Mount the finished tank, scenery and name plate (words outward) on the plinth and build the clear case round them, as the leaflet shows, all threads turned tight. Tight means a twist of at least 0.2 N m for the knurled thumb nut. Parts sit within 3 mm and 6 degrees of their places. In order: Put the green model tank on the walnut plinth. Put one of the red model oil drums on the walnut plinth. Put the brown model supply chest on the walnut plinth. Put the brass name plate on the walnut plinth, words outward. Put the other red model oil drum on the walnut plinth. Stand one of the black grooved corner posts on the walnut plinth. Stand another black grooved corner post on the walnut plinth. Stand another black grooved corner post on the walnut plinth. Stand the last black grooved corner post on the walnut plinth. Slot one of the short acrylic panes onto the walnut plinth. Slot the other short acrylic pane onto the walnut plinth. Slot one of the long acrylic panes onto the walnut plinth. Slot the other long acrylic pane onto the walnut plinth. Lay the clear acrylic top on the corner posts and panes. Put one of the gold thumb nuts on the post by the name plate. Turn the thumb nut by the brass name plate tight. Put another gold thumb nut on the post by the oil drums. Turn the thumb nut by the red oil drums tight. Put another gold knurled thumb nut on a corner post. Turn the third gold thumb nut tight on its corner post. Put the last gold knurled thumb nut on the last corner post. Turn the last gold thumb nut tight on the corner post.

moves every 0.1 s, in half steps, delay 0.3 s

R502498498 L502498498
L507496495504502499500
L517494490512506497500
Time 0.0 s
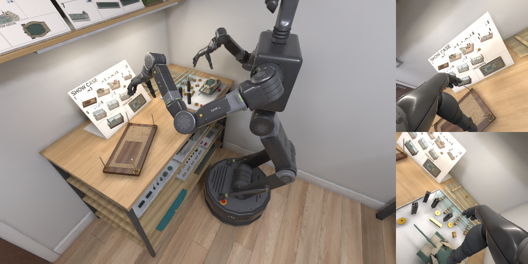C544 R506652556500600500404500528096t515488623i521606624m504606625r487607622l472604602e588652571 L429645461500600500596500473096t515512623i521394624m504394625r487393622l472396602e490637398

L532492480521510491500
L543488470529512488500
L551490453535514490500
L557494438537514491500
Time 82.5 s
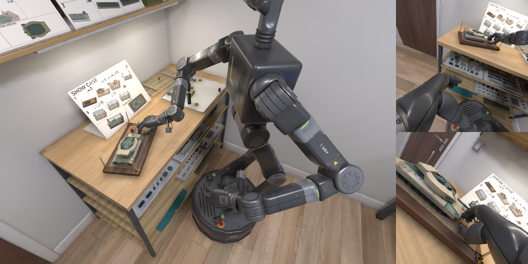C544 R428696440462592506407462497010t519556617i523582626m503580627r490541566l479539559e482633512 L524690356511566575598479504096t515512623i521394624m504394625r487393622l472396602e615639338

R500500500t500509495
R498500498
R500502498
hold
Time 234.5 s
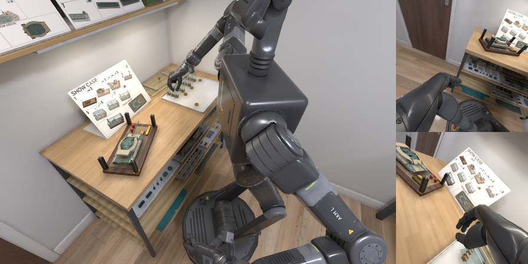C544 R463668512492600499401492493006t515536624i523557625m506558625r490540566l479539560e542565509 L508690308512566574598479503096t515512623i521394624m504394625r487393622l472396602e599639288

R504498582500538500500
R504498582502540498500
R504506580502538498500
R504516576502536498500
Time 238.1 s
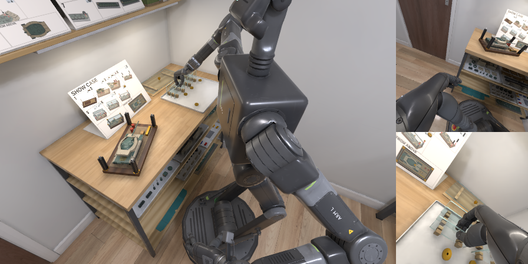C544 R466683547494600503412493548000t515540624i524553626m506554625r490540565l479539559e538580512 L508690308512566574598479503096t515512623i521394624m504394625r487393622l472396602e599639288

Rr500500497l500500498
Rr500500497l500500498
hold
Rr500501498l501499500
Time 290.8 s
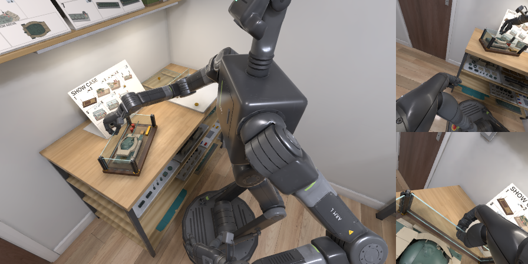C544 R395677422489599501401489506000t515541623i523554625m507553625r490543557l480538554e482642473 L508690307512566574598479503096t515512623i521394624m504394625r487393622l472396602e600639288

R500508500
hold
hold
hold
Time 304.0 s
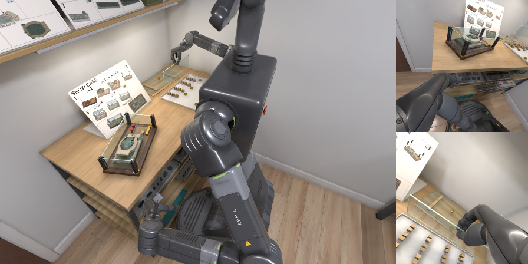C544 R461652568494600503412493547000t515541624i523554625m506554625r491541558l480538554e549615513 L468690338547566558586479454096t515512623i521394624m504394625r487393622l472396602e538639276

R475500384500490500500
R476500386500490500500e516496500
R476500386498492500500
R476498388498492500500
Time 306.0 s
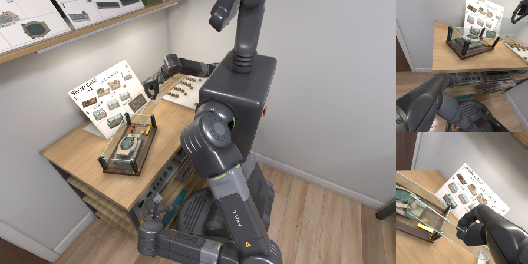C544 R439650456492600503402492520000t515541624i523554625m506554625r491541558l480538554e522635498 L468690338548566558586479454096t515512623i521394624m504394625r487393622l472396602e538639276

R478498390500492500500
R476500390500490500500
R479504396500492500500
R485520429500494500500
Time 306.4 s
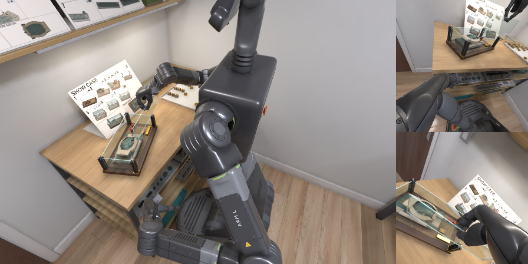C544 R435650436492600503402491515000t515541624i523554625m506554625r491541558l480538554e510638489 L468690338548566559586479454096t515512623i521394624m504394625r487393622l472396602e538639276

R494534465
R499530492
R500512502
hold
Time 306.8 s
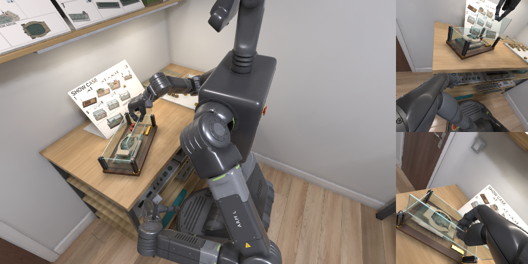C544 R432652418492600503401492510000t515541624i523554625m506554625r491541558l480538554e498641475 L468690337548566559586479454096t515512623i521394624m504394625r487393622l472396602e538639276

hold
hold
hold
R501500504
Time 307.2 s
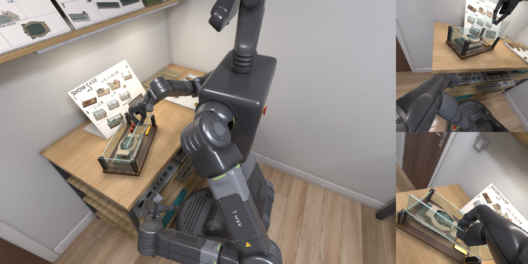C544 R432655417492600502401491510000t515541624i523554625m506554625r491541558l480538554e499642474 L468690338548566559586479454096t515512623i521394624m504394625r487393622l472396602e538639276

R501500506
R501500506
hold
hold
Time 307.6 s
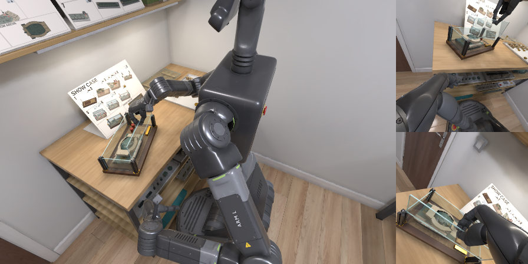C544 R432655418492600502401492510000t515541624i523554625m506554625r491541558l480538554e499642475 L468690338548566559586479454096t515512623i521394624m504394625r487393622l472396602e538639276

hold
R500502502498498500500
R501504504496496501500
R501504504
hold
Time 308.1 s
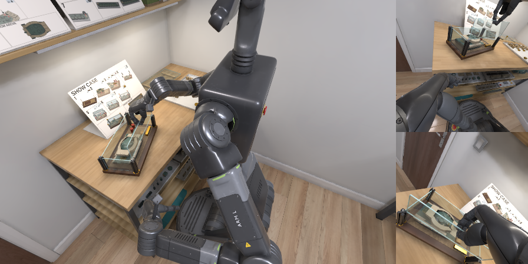C544 R432655418492600502401491510000t515541624i523554625m506554625r491541558l480538554e500643475 L468690338548566559586479454096t515512623i521394624m504394625r487393622l472396602e538639276

hold
hold
hold
R498498502
hold
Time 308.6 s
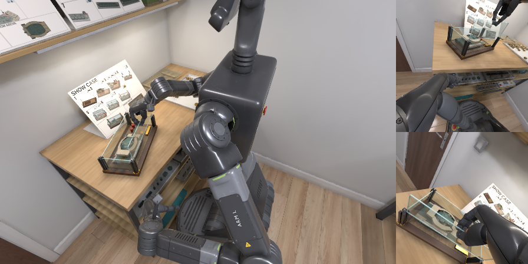C544 R432656418491600500401491508000t515541624i523554625m506554625r491541558l480538554e501643475 L468690338548566559586479454096t515512623i521394624m504394625r487393622l472396602e538639276

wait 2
R500502502
R500506502
R500510502
R501510504
R501510504
R498510502
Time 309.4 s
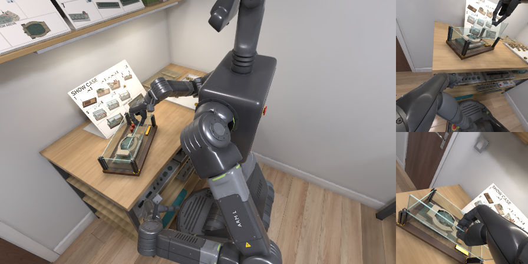C544 R432657417491600500401491508000t515541624i523554625m506554625r491541558l480538554e501643475 L468690338548566559586479454096t515512623i521394624m504394625r487393622l472396602e538639276

R498510502
R500508502
hold
hold
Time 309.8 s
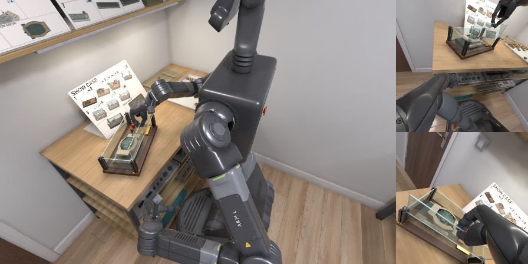C544 R432659417492600500401492508000t515541624i523554625m506554625r491541558l480538554e502644475 L468690338548566559586479454096t515512623i521394624m504394625r487393622l472396602e538639276

hold
R499520504498500500500
R501540504e519510508
R501554504
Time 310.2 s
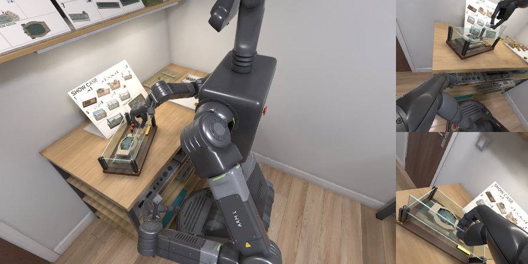C544 R432660417492600500401491508000t515541624i523554625m506554625r491541558l480538554e503645475 L468690338548566559586479454096t515512623i521394624m504394625r487393622l472396602e538639276

R500552502
R498554502
R500550502
R500532502
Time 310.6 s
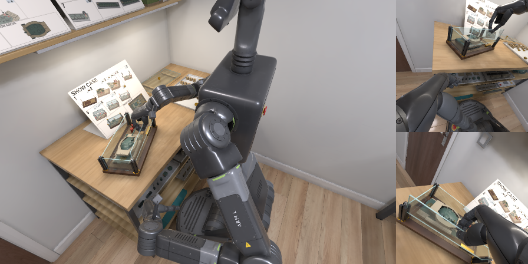C544 R432667418491600500401492508000t515541624i523554625m506554625r491541558l480538554e505646476 L468690338548566559586479454096t515512623i521394624m504394625r487393622l472396602e538639276

R500512502
hold
hold
hold
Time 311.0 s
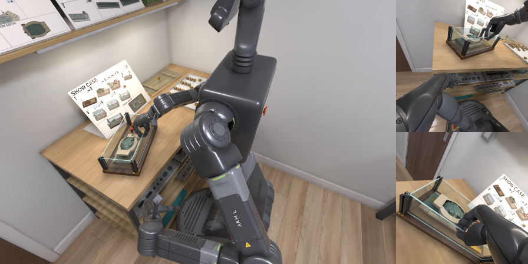C544 R432676418492600500401492508000t515541624i523554625m506554625r491541558l480538554e509649476 L468690338548566559586479454096t515512623i521394624m504394625r487393622l472396602e538639276

R498500502
R498504502
R498506502
R500508502
R500508502
R500508502
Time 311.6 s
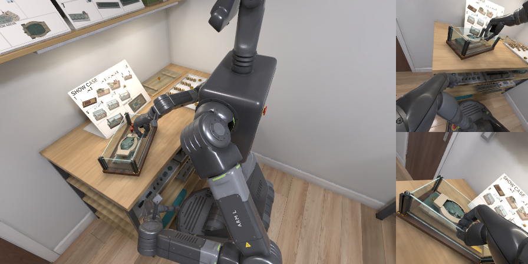C544 R432677418491600500401491508000t515541624i523554625m506554625r491541558l480538554e510650476 L468690338548566559586479454096t515512623i521394624m504394625r487393622l472396602e538639276

R500506502
hold
R498498502
hold
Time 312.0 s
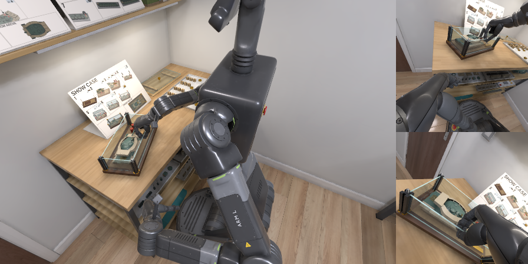C544 R432679418491600500401491508000t515541624i523554625m506554625r491541558l480538554e510650475 L468690338548566559586479454096t515512623i521394624m504394625r487393622l472396602e538639276

R498500502
hold
hold
hold
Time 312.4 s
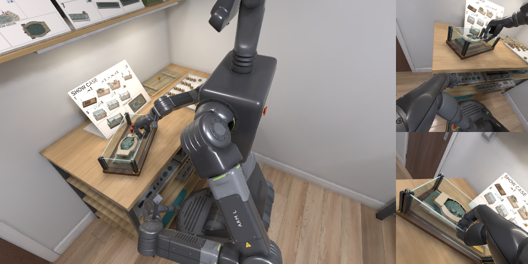C544 R432679418491600500401491508000t515541624i523554625m506554625r491541558l480538554e510650475 L468690338548566559586479454096t515512623i521394624m504394625r487393622l472396602e538639276

Rt502517493i499492497m499492496l499500500
Rt500504499i500498499m500498499l499500500
Rt500499500i500501500m500501500l501500500
Rt500499500i499502500m500501500l501500500
Rt500498500i499502500m500502500
Rt500498500i500502500m500502500
Rt500493500i500506500m500507500r500500502l500500501
Ri501505500m500505500r500500504l500500503
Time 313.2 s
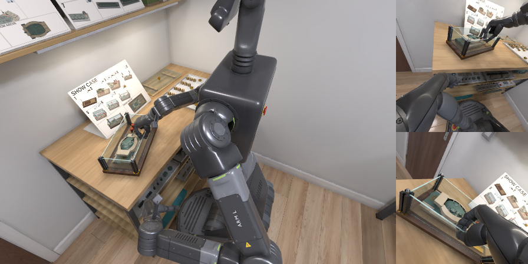C544 R432679418491600500401491508002t514539625i522556625m506556625r491541557l479538554e510650475 L468690338548566559586479454096t515512623i521394624m504394625r487393622l472396602e538639276

Ri501503500r500499503
Rt501498500r499501504
Rr499500504l500500501
hold
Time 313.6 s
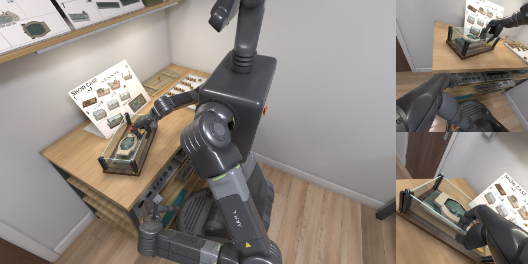C544 R432679418491600500401491508013t514533625i523561625m506561625r491541560l479538556e510650475 L468690338548566559586479454096t515512623i521394624m504394625r487393622l472396602e538639276

Rr500500502l500501501
Rr500500502
Rl500501501
Rl500501501
R501482504
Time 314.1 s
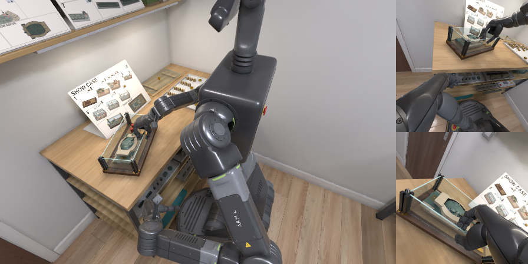C544 R432679418491600500401491508014t515532625i524561625m506561625r490541565l479538558e510650475 L468690338548566559586479454096t515512623i521394624m504394625r487393622l472396602e538639276

R501456504l501500501
R498438502
R498436502
R500454502
hold
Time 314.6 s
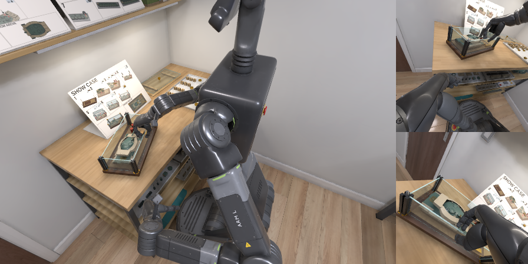C544 R432675418491600500401491508014t515532625i524561625m506561625r490541566l478539559e509649476 L468690338548566559586479454096t515512623i521394624m504394625r487393622l472396602e538639276

hold
hold
R498488502t500497500i500504500m500504500
R498476502t500491500i500509500m500509500
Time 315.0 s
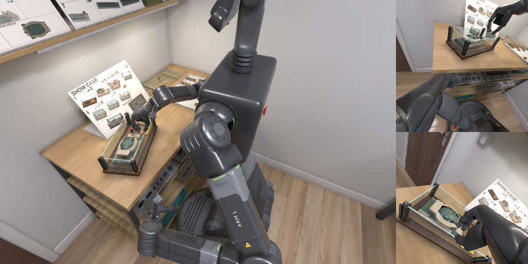C544 R432666418491600500401491508014t515532625i524561625m506561625r490541566l479539559e506647476 L468690338548566559586479454096t515512623i521394624m504394625r487393622l472396602e538639276

R498478502t500491500i500510500m500509500
hold
hold
Rm500501500
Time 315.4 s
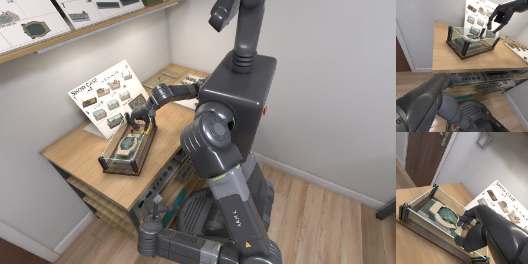C544 R432663418491600500401491508025t515527625i524567625m506567625r490541566l479539559e505646475 L468690338548566559586479454096t515512623i521394624m504394625r487393622l472396602e538639276

hold
B499498503
B497491514
B494482528
B491473542
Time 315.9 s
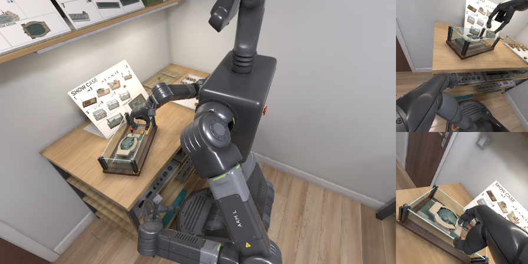C544 R432663418491600500401491508034t515523625i524572625m506571625r490541566l479539559e504646475 L468690338548566559586479454096t515512623i521394624m504394625r487393622l472396602e538639276

B488465554
B486459563
B485455570
B485453573
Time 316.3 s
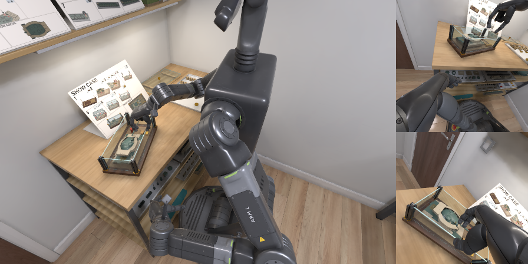C544 R434663415492600499400492501034t515523625i524572625m506571625r490541566l479539559e502646479 L476690338543565562589479460096t515512623i521394624m504394625r487393622l472396602e551639282

B486453572
B487456568
B488461560
B489468551
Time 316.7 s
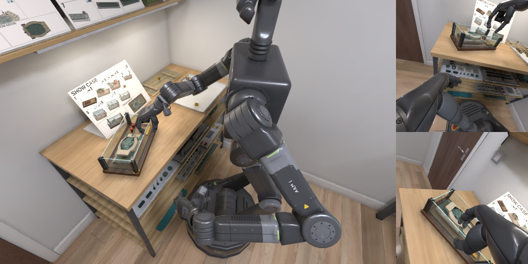C544 R443662412492600497402491481034t515523625i524572625m506571625r490541566l479539559e496646487 L499690345529566569596479479096t515512623i521394624m504394625r487393622l472396602e583639305

B492476538
B494484525
hold
hold
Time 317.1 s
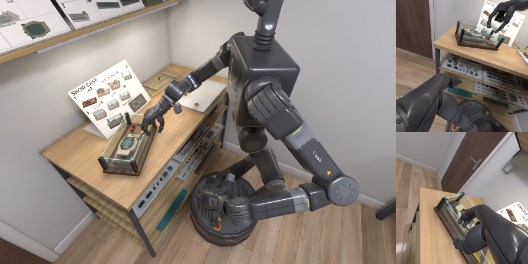C544 R450663410492600496408491463034t515523625i524572625m506571625r490541566l479539559e488646493 L517690355516566573598479498096t515512623i521394624m504394625r487393622l472396602e608639330

hold
hold
hold
hold
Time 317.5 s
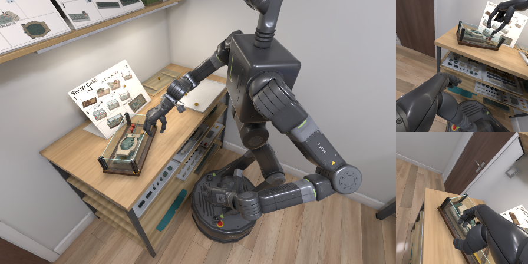C544 R451663409493600495409491459034t515523625i524572625m506571625r490541566l479539559e486646494 L522690357513566574598479502096t515512623i521394624m504394625r487393622l472396602e613639337

hold
hold
hold
R495500525500504500500
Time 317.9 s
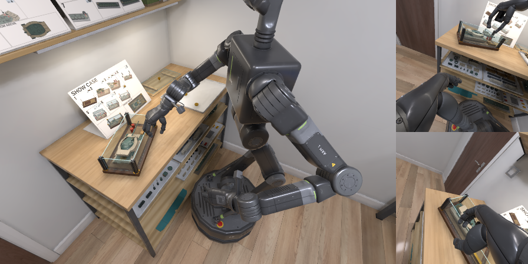C544 R451663409493600496409491459034t515523625i524572625m506571625r490541566l479539559e486646495 L522690357513566574598479502096t515512623i521394624m504394625r487393622l472396602e613639337

R490500552500508500500 L498498502
R485500587500512500500
R481500607500516498500
R481500619500518498500
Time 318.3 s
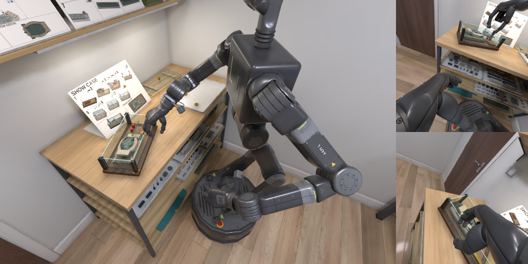C544 R451663411492600496409491460034t515523625i524572625m506571625r490541566l479539559e487646498 L522690356513566574598479502096t515512623i521394624m504394625r487393622l472396602e613639337

R481498619500518500500e536476594
R481500617500518500500e538470594
R481500617502518498500e542466590
R481500617502518498500e547462585
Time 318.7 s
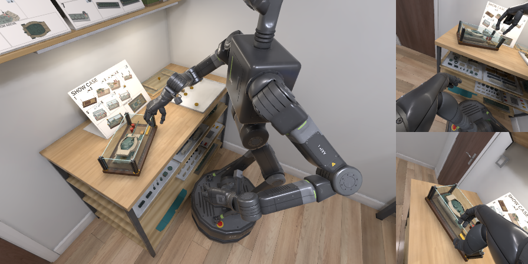C544 R448663430493600496405492469034t515523625i524572625m506571625r490541566l479539559e492645511 L522690357513566574598479502096t515512623i521394624m504394625r487393622l472396602e613639337

R479500618500520498500e551456582
R479500618500520500500
R479500620502518500500
R481500617502518500500
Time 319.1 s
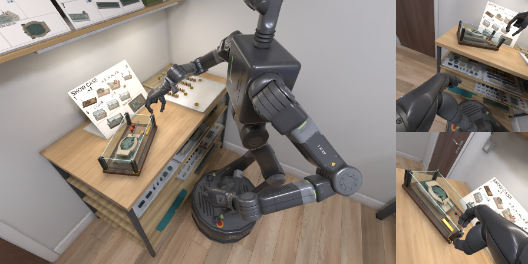C544 R444662456493600498402492483034t515523625i524572625m506571625r490541566l479539559e503636534 L522690357513566574598479502096t515512623i521394624m504394625r487393622l472396602e613639337

R481500617500518498500
R480500615500518498500
R478500616500518500500
R479500618502520500500
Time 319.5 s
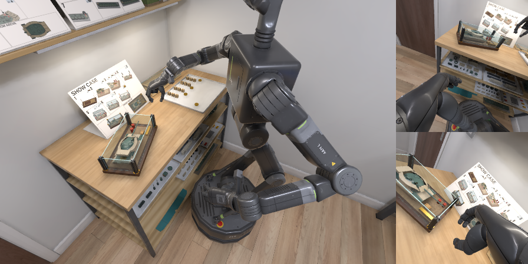C544 R440663480493600499400493496034t515523625i524572625m506571625r490541566l479539559e514625548 L522690357513566574598479502096t515512623i521394624m504394625r487393622l472396602e613639337

R481498617502518500500
R481498617500518500500
R481498617500518500500
R480500615500520498500
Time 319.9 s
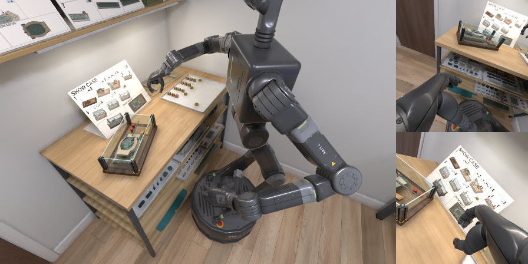C544 R437663501493600500400493507034t515523625i524572625m506571625r490541566l479539559e521615555 L522690357513566574598479502096t515512623i521394624m504394625r487393622l472396602e613639337

R479500618500520498500
R480500615500518500500
R480498613502518500500
R480498613502518500500
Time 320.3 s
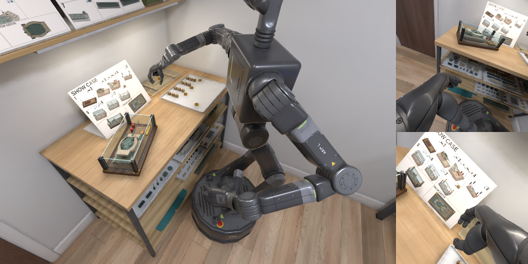C544 R433663525494600500402494520034t515523625i524572625m506571625r490541566l479539559e527602560 L522690357513566574598479502096t515512623i521394624m504394625r487393622l472396602e613639337

R480498613500518500500
R481498617500518500500
R480498615502518500500
R480498613502518500500
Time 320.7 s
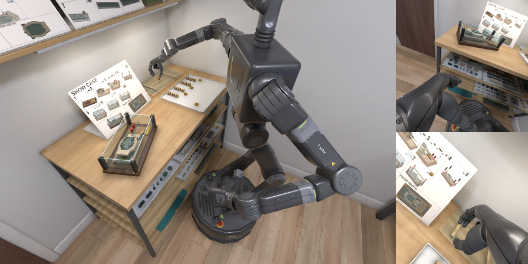C544 R430663548494600501405494532034t515523625i524572625m506571625r490541566l479539559e529596561 L522690357513566574598479502096t515512623i521394624m504394625r487393622l472396602e613639337

R480502611502518500500
R481522603502518500500
R485546587502516500500e461552481
R489580554
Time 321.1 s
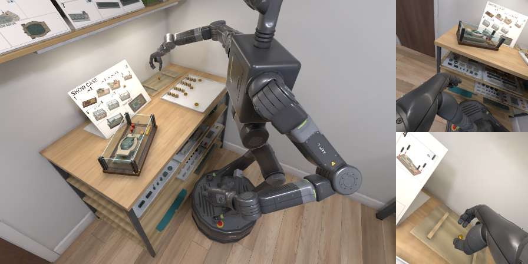C544 R426663572495600502410495543034t515523625i524572625m506571625r490541566l479539559e527600560 L522690357513566574598479502096t515512623i521394624m504394625r487393622l472396602e613639337

R495598521502504500500
R498596498
R499572496
R499538496
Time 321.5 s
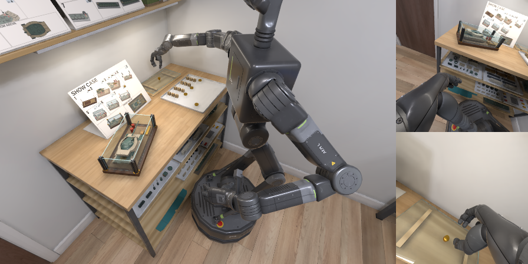C544 R423674590495600502415495552034t515523625i524572625m506571625r490541566l479539559e519613555 L522690357513566574598479502096t515512623i521394624m504394625r487393622l472396602e613639337

hold
R498500498
hold
hold
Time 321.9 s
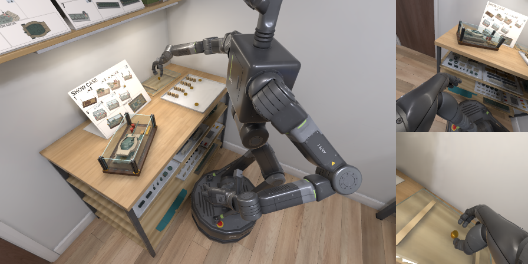C544 R423686590495600502415495553034t515523625i524572625m506571625r490541566l479539559e518618552 L522690357513566574598479502096t515512623i521394624m504394625r487393622l472396602e613639337

R498514498
R500530498500498500500
R500538498
R498530498
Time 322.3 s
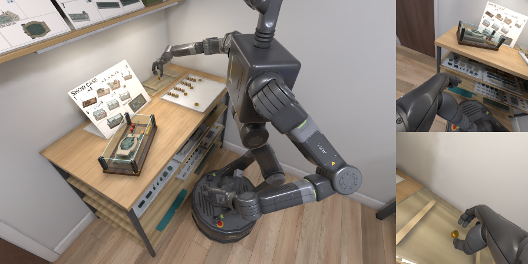C544 R423687590495600503415495553034t515523625i524572625m506571625r490541566l479539559e517618552 L522690357513566574598479502096t515512623i521394624m504394625r487393622l472396602e613639337

R498516498
hold
R500502498
hold
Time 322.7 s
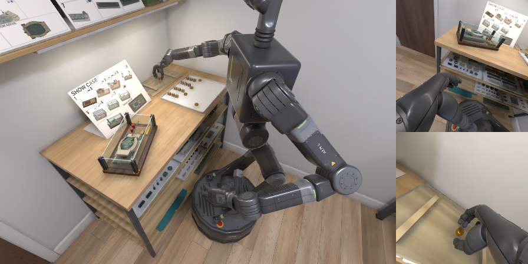C544 R423693590495600502415495552034t515522625i524572625m506571625r490541566l479539559e515622550 L522690357513566574598479502096t515512623i521394624m504394625r487393622l472396602e613639337

Rt500499500
Rt500505500i500495500m500495500
hold
Ri500495500m500495500
Rt500506500i500495500m500495500
Ri500495500m500495500
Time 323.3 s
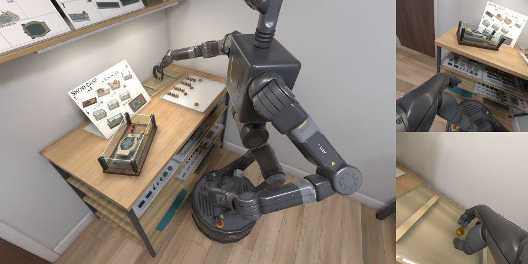C544 R423694590495600502415495552032t515523625i524571625m506570625r490541566l479539559e515622550 L522690357513566574598479502096t515512623i521394624m504394625r487393622l472396602e613639337

Rt500506500i500495500m500495500
Rt500506500i500495500m500495500
Rt500506500i500495500m500495500
Rt500502499i500495500m500499500
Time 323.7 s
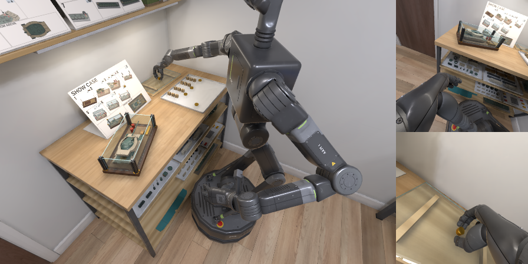C544 R423693590495600502415495552020t515528625i524564625m506563625r490541566l479539559e515622550 L522690357513566574598479502096t515512623i521394624m504394625r487393622l472396602e613639337

Rt501511496i499496498m500496497r500500499l500500499
Rt502521492i498492496m500491495r500500497l500500498
Rt503528489i498489495m499488494l501500497
Rr500500497
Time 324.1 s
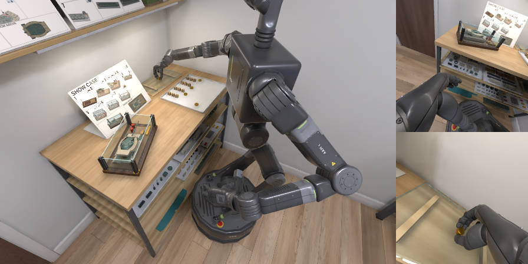C544 R423693590495600502415495552014t515531625i524560626m506560626r490541566l479539559e515622550 L522690357513566574598479502096t515512623i521394624m504394625r487393622l472396602e613639337

Rr500500497l501501497
Rt502525490
Rr500500497l500500498
Rr500500497l500500498
